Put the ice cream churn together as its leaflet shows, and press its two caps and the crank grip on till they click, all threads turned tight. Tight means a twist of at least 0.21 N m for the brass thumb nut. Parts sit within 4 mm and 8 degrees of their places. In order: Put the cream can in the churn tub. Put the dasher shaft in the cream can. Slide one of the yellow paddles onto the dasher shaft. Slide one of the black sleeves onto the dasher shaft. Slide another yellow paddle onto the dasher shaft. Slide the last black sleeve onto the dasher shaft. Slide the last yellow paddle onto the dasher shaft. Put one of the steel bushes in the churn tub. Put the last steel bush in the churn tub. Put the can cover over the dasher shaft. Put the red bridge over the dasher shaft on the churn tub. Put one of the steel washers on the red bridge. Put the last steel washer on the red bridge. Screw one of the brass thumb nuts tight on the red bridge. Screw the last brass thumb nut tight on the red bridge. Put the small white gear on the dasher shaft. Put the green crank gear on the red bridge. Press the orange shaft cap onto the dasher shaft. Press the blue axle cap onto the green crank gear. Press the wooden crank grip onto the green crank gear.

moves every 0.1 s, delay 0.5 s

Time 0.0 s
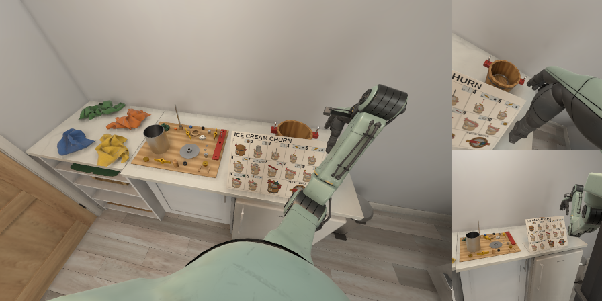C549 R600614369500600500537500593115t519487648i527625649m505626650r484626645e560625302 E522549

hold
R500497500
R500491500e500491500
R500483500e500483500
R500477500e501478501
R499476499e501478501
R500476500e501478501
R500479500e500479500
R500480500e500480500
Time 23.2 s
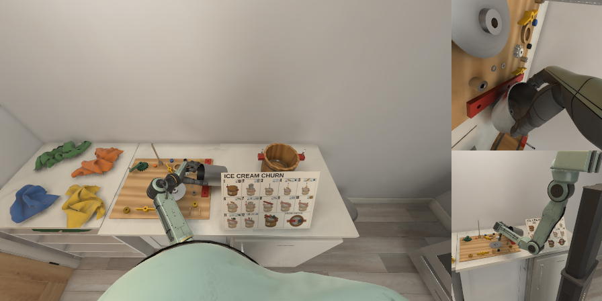C549 R471688376583551522467515593106t520495650i531622650m508619650r487551567e481662265 E475549

R520484509497503515500
R520484510497504515500t498539502m500479499
R521483511498505515500
R521484511498505515500
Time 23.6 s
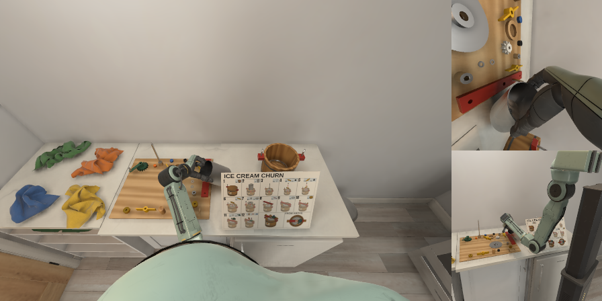C549 R478682378569571516466512593106t520495650i531622650m508619650r487551567e484661267 E475549

R521484512498505516500
R522484513498506516500
R522484514499506516500t497538502
R522483514499506515500
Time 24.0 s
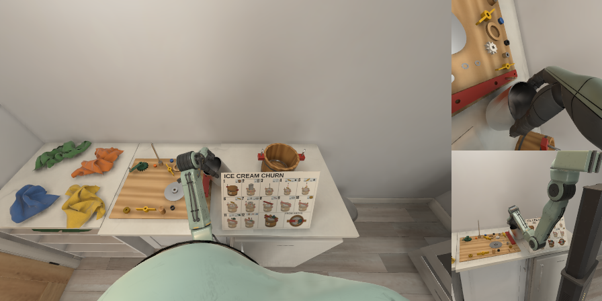C549 R486677382551586509468509594106t521495650i531622650m508618650r487551567e488660274 E475549

R522484513499507515500
R520485512500507514500
R518486510501506513500
R514489508501505511500
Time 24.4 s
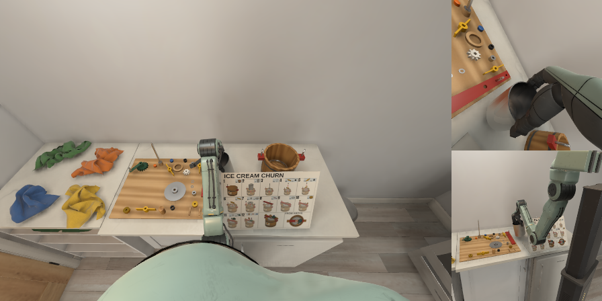C549 R494671387528596503475504597106t519495650i531621650m508618650r487551567e494656283 E475549

R510491506500504508500
R505494504
hold
R499499499501500500500
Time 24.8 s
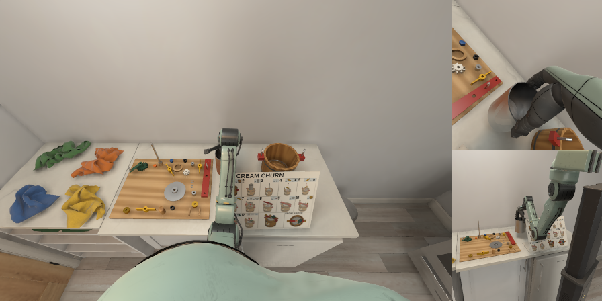C549 R502665393507600501484500599106t518495649i531621650m507619650r487551567e501652290 E475549

Rt501538502m501478499
hold
hold
R500487500
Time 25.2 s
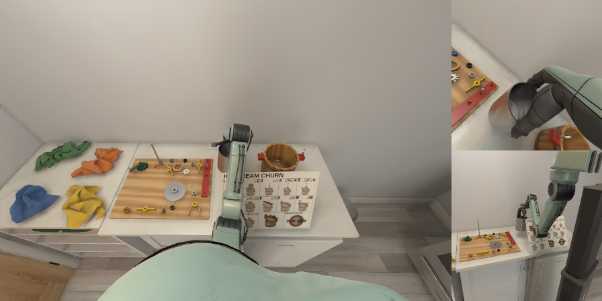C549 R505663395500600501487499599106t517495649i531621650m507619650r487551567e503651292 E475549

R500474500
R500460500
R501451500
R506447500
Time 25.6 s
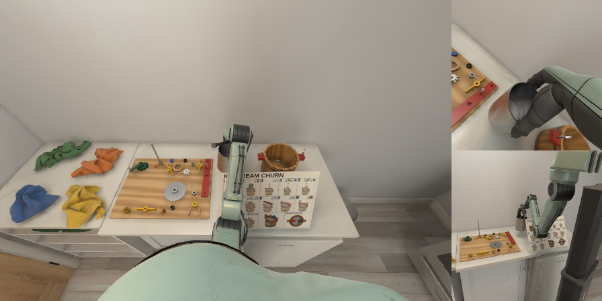C549 R505663395500600502487498599106t518495649i531621650m508618650r487551567e503651292 E475549

R513448500499501500500t502538502
R524455501499502500500
R536464502500502499500
R545478502501502499500
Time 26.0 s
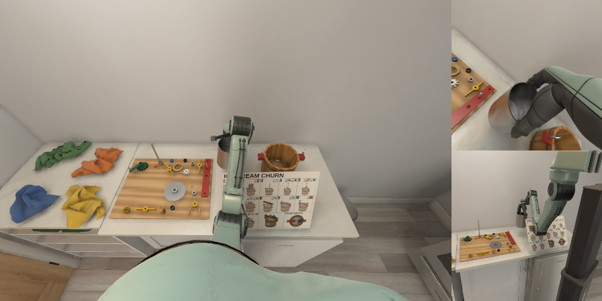C549 R505648395500600502487498599106t518495649i531621650m508618650r487551567e504646299 E475549

R551489502501502499500
R552497502501502498500
R552500502501503498500
R551501502501503498500
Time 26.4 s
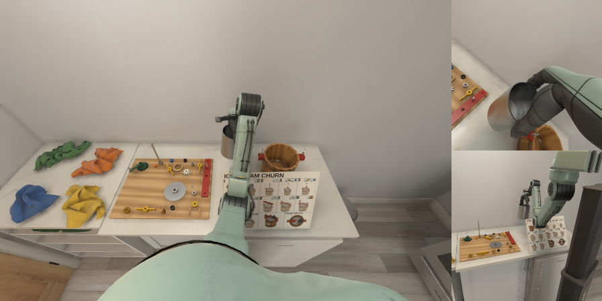C549 R515629395501600502489499599106t519495649i531621650m508618650r487551567e511637310 E475549

R552502502501503498500
R552501502501503498500
R552501502501503498500
R551503502501503498500
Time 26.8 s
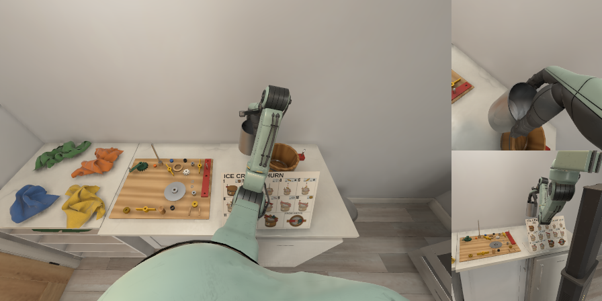C549 R537627397503600503493497600106t519495649i531621650m508618650r487551567e522633311 E475549

R548506502501503498500
R535516501501502498500i496478503m501478499
R520524500501501498500
R507524500
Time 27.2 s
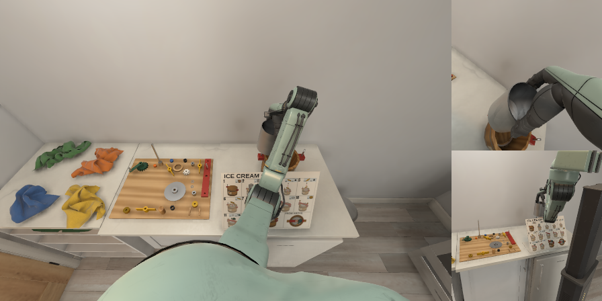C549 R561628398505600503497497600106t519495649i531621650m508618650r487551567e533629310 E475549

R501516500501501499500
R499507500
R499501499
hold
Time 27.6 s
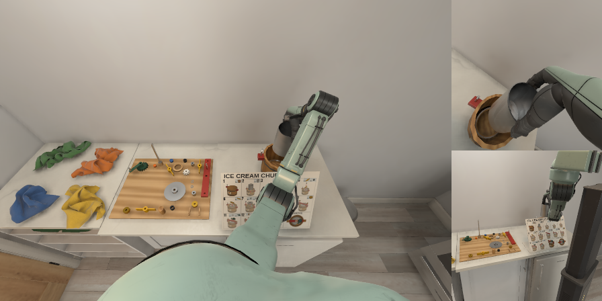C549 R577636399507600503499497600105t519495649i530620650m508618650r487551567e539628307 E475549

hold
hold
hold
hold
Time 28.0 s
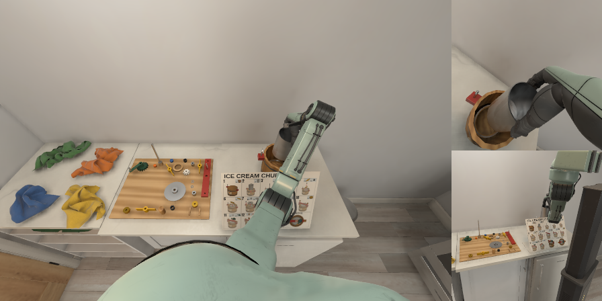C549 R578641399508600504500496600105t519495649i530620650m508618650r487551567e538630305 E475549

R499498499
R499497499
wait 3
R499509499500500498500
R498521499500500497500
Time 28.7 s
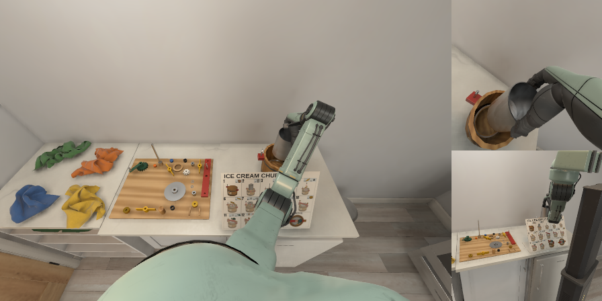C549 R577641399508600504500496600105t519495649i530620650m508618650r487551567e538630305 E475549

R498532499
R498536499500500499500t500537502
R499540499
R500540499
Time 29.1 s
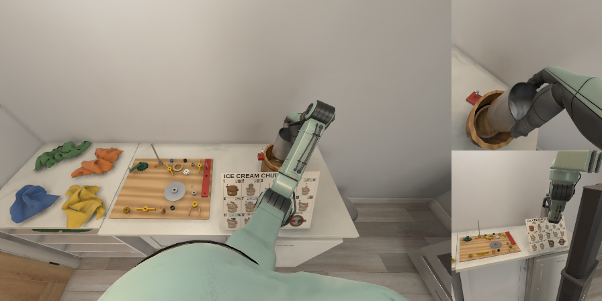C549 R577642399509600504500496600105t519495649i530620650m508618650r487551567e537631305 E475549

R500537499
R499533499
R499524499
R499516499
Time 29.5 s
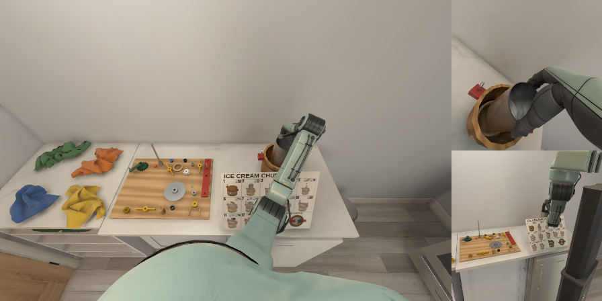C549 R577658399511599503500496600105t519494649i530620650m508618650r487551567e534637300 E475549

R500510500
R500508500i498480504
R499508499500500499500
R499507499
